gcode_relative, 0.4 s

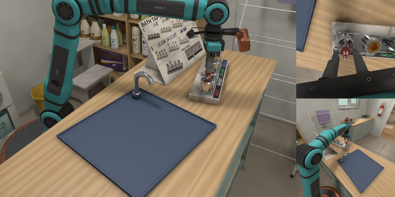R 785 -137 141, -1 0 -100, 1 100 0, 32. Base. Camera 567 -1078 652, -2 82 -58, 100 2 -1

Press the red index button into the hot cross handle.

G91 G1 X0.0 Y0.3 Z-4.4 A0.0 B0.0 C0.0 S38.0
